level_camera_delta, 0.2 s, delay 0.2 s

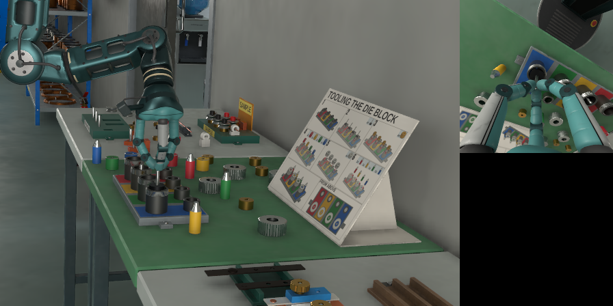R -123 375 1467, 2 100 -1, -28 2 96, 2, tips 0 -9 152, 8 5 152, -8 4 152. Base. Camera 1296, 1 23 97, 100 -6 0

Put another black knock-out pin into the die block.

R500511500500500500502t500515492i482490488m519489487 B500500500
